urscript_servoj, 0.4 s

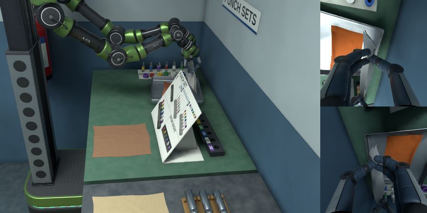R joints -17 46 63 -20 -61 -155, 801 -43 1018, 20 -2 -98, -98 9 -20, 0, tips 0 -2 141, 12 9 144, -12 9 146. L joints -8 45 65 -11 -59 -167, 817 140 1016, 20 1 -98, 98 7 20, 0, tips 0 -3 141, 12 -15 145, -12 -15 145. Torso joints 644. Base. Camera 410 -1687 1798, 11 85 -52, 99 -10 4
servoj([-0.3043, 0.7965, 1.1008, -0.3569, -1.0595, -2.7105]) # right
rq_move(255) # right
set_thumb([0.000, -0.002, 0.141]) # right
set_index([0.012, 0.009, 0.144]) # right
set_middle([-0.012, 0.009, 0.146]) # right
servoj([-0.1430, 0.7778, 1.1340, -0.1942, -1.0298, -2.9066]) # left
rq_move(255) # left
set_thumb([0.000, -0.003, 0.141]) # left
set_index([0.012, -0.015, 0.145]) # left
set_middle([-0.012, -0.015, 0.145]) # left
set_torso([0.644])
set_base([0.000, 0.000, 0.0000])

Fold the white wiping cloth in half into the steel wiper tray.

servoj([-0.2962, 0.8266, 1.0395, -0.3602, -1.0221, -2.7027]) # right
set_thumb([0.000, 0.012, 0.133]) # right
set_index([0.012, 0.000, 0.140]) # right
set_middle([-0.012, -0.006, 0.139]) # right
servoj([-0.1442, 0.8061, 1.0760, -0.2002, -0.9906, -2.8979]) # left
set_thumb([0.000, -0.016, 0.133]) # left
set_index([0.012, -0.001, 0.140]) # left
set_middle([-0.012, -0.002, 0.140]) # left
set_base([0.000, 0.000, 0.0001])
